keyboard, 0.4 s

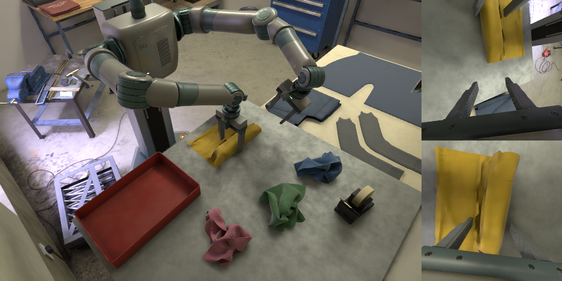R 42 854 772, 0 100 0, 69 0 -73, 96. L 240 776 860, -29 91 31, -62 -42 66, 69. Base. Camera 887, -4 73 68, 100 5 0

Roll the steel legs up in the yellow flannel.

R> a1 f6
